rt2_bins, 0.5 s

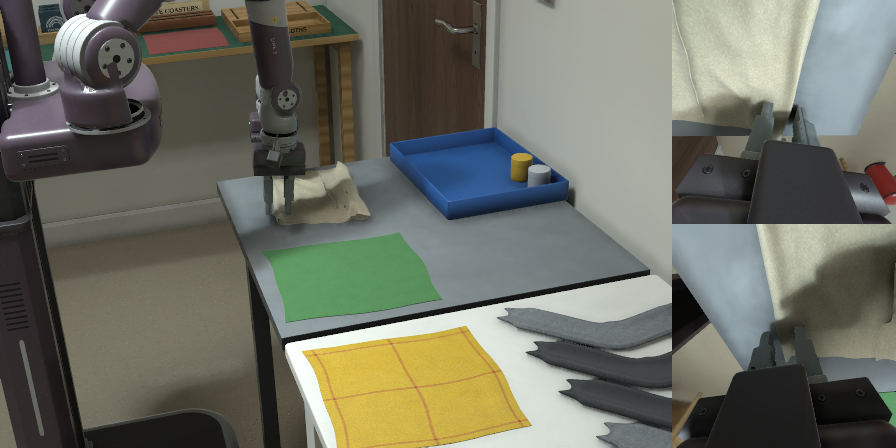R 346 -33 23, -9 1 -100, 99 -12 -9, 26. L 373 144 23, -7 2 -100, -99 12 8, 26. Base. Camera 70 -1647 766, 21 88 -43, 97 -25 -5

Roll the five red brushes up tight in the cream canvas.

0 128 128 124 128 128 128 183 128 128 124 128 128 128 183 128 128 128
